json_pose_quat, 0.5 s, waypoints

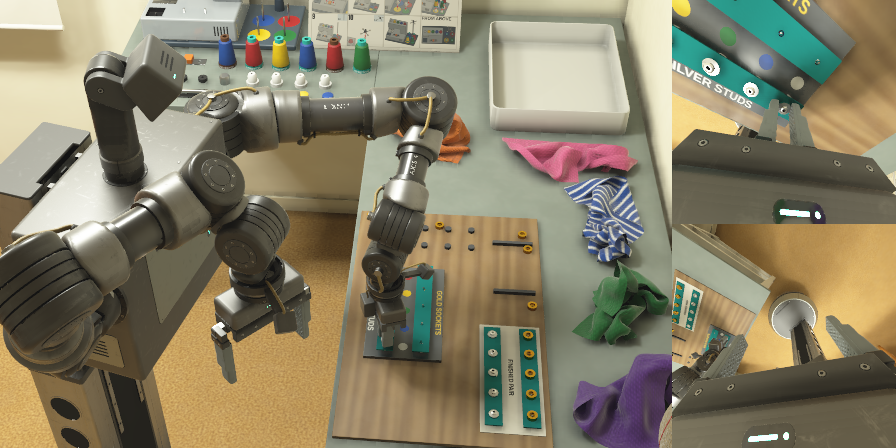R 372 -212 456, 0 0 -100, -50 -86 0, 110. L 402 218 45, 0 0 -100, 56 -83 0, 16. Base. Camera 790 -994 1452, -28 70 -66, 94 35 -3
{"right": {"position": [0.372, -0.212, 0.456], "rotation": [0.000, -0.965, 0.261, -0.001], "gripper": 0.110}, "left": {"position": [0.402, 0.218, 0.045], "rotation": [0.001, 0.956, 0.294, 0.000], "gripper": 0.016}, "base": [0.000, 0.000, 0.000]}

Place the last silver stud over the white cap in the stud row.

{"left": {"gripper": 0.026}}
